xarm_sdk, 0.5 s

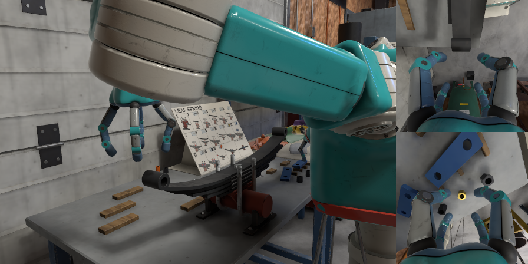R 230 -479 50, 0 0 -100, -100 -1 0, 59, tips 0 -36 123, 37 0 123, 0 36 123, -37 0 123. L 376 367 265, -1 -1 -100, -78 -63 1, 77, tips 0 45 123, 45 0 123, 0 -45 123, -45 0 123. Base. Camera 18 755 381, 51 -84 -17, -86 -52 -3
right.set_servo_cartesian([230.0, -479.3, 50.5, 179.8, 0.0, -89.5])
right.set_gripper_position(397)
right.move_thumb(0.0, -36.0, 123.1)
right.move_index(37.0, 0.0, 122.8)
right.move_middle(0.0, 36.4, 123.2)
right.move_ring(-37.0, 0.0, 123.1)
left.set_servo_cartesian([376.4, 367.0, 264.9, 179.5, -0.1, -51.3])
left.set_gripper_position(517)
left.move_thumb(0.0, 45.0, 122.8)
left.move_index(44.8, 0.0, 123.2)
left.move_middle(0.0, -45.2, 123.2)
left.move_ring(-45.4, 0.0, 123.2)
base.move(0.0, 0.0, 0.0)

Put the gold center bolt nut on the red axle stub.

right.set_servo_cartesian([229.7, -479.9, 19.1, 179.9, 0.0, -86.3])
right.set_gripper_position(219)
right.move_thumb(0.0, -22.8, 123.2)
right.move_index(24.6, 0.0, 122.9)
right.move_middle(0.0, 23.1, 123.3)
right.move_ring(-23.6, 0.0, 123.2)
left.set_gripper_position(516)
left.move_thumb(0.0, 45.4, 122.8)
left.move_index(44.5, 0.0, 123.2)
left.move_middle(0.0, -45.0, 123.2)
left.move_ring(-45.0, 0.0, 123.2)
